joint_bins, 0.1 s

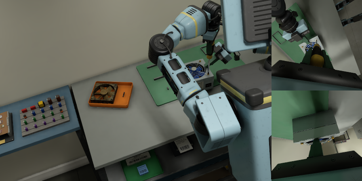R joints 86 25 -69 82 102 -54 -49, 553 22 113, 2 81 -59, -100 2 0, 0. L joints 131 16 -94 87 -73 92 -61, 495 38 268, 0 0 -100, -75 66 0, 31. Torso joints 441. Base. Camera -572 575 1235, 69 -10 -71, -26 -96 -13

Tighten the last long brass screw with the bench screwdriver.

127 128 128 127 128 128 127 0 125 129 131 129 125 130 83 0 129 128 128 128
